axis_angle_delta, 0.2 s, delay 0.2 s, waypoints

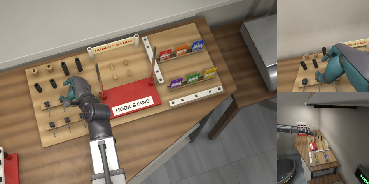R 778 -28 116, 38 61 -70, 86 -50 3, 21, tips 15 19 122, 15 72 123, 6 36 87, -9 31 78, -19 32 71. Camera 230 -79 1324, 33 -15 -93, -39 -92 1

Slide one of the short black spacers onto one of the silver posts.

position: 3.7 0.4 -1.9; rotation: -0.89 0.46 -0.01 0.2; gripper: 1.0; thumb: 0.1 0.6 -0.1; index: 0.1 -0.6 0.0; middle: 0.0 0.0 -0.2; ring: 0.0 -0.1 -0.2; little: 0.1 0.0 -0.1
